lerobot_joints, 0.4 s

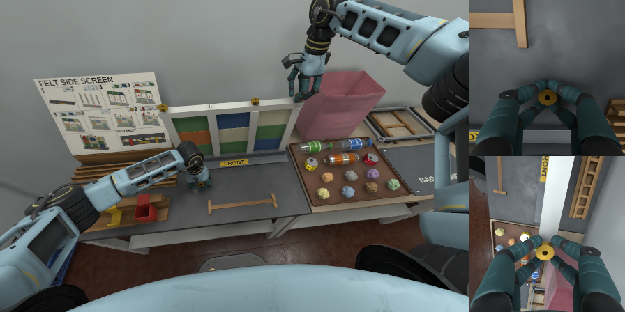R joints 109 36 -107 63 -74 92 -166, 587 -275 327, 0 0 -100, 98 19 0, 12, tips 19 -14 131, 19 14 131, -19 14 131, -19 -14 131. L joints 49 28 -77 89 -125 82 149, 445 98 16, 0 0 -100, -1 100 0, 0, tips 19 8 130, 19 -7 130, -19 -8 131, -19 9 130. Torso joints 750. Base. Head -6 55. Camera 127 -8 659, 57 -6 -82, -11 -99 0
{"right_j1.pos": 109.4, "right_j2.pos": 36.4, "right_j3.pos": -107.2, "right_j4.pos": 63.2, "right_j5.pos": -74.0, "right_j6.pos": 92.0, "right_j7.pos": -165.9, "right_grip.pos": 11, "right_thumb_x.pos": 18.8, "right_thumb_y.pos": -14.1, "right_thumb_z.pos": 131.1, "right_index_x.pos": 18.6, "right_index_y.pos": 14.3, "right_index_z.pos": 131.2, "right_middle_x.pos": -18.6, "right_middle_y.pos": 13.9, "right_middle_z.pos": 131.3, "right_ring_x.pos": -18.6, "right_ring_y.pos": -14.2, "right_ring_z.pos": 131.1, "left_j1.pos": 49.3, "left_j2.pos": 28.3, "left_j3.pos": -76.9, "left_j4.pos": 88.6, "left_j5.pos": -125.4, "left_j6.pos": 81.6, "left_j7.pos": 149.2, "left_grip.pos": 0, "left_thumb_x.pos": 19.0, "left_thumb_y.pos": 8.1, "left_thumb_z.pos": 129.8, "left_index_x.pos": 18.6, "left_index_y.pos": -7.0, "left_index_z.pos": 130.2, "left_middle_x.pos": -18.6, "left_middle_y.pos": -8.2, "left_middle_z.pos": 130.6, "left_ring_x.pos": -18.6, "left_ring_y.pos": 9.0, "left_ring_z.pos": 130.2, "t1.pos": 749.9, "forward.pos": 0.0, "left.pos": 0.0, "turn_left.pos": 0.0, "pan.pos": -6.1, "tilt.pos": 54.6}

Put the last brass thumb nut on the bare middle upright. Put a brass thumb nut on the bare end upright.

{"right_j1.pos": 109.4, "right_j2.pos": 36.4, "right_j3.pos": -107.2, "right_j4.pos": 63.2, "right_j5.pos": -74.0, "right_j6.pos": 92.0, "right_j7.pos": -165.9, "right_grip.pos": 11, "right_thumb_x.pos": 18.8, "right_thumb_y.pos": -14.1, "right_thumb_z.pos": 131.0, "right_index_x.pos": 18.6, "right_index_y.pos": 13.7, "right_index_z.pos": 131.1, "right_middle_x.pos": -18.6, "right_middle_y.pos": 13.3, "right_middle_z.pos": 131.4, "right_ring_x.pos": -18.6, "right_ring_y.pos": -14.1, "right_ring_z.pos": 131.1, "left_j1.pos": 50.2, "left_j2.pos": 29.0, "left_j3.pos": -76.2, "left_j4.pos": 90.7, "left_j5.pos": -124.6, "left_j6.pos": 83.5, "left_j7.pos": 149.9, "left_grip.pos": 0, "left_thumb_x.pos": 18.8, "left_thumb_y.pos": 6.1, "left_thumb_z.pos": 129.1, "left_index_x.pos": 18.6, "left_index_y.pos": -3.2, "left_index_z.pos": 128.6, "left_middle_x.pos": -18.6, "left_middle_y.pos": -3.9, "left_middle_z.pos": 129.1, "left_ring_x.pos": -18.6, "left_ring_y.pos": 4.6, "left_ring_z.pos": 128.2, "t1.pos": 749.9, "forward.pos": 0.0, "left.pos": 0.0, "turn_left.pos": 0.0, "pan.pos": -6.1, "tilt.pos": 54.6}
